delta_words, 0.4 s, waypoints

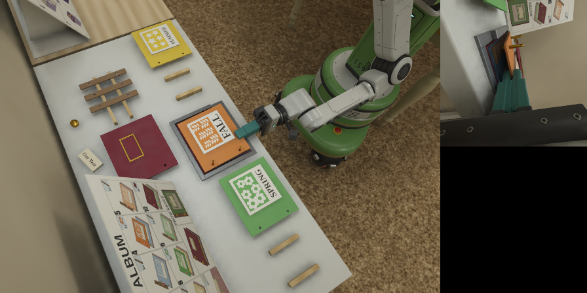R 105 750 396, -86 6 -50, -5 -100 -3, 2. Base. Camera 773, 6 90 43, 100 -6 0

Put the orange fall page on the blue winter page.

R away 1 tipaway 0 open 6 B500500500
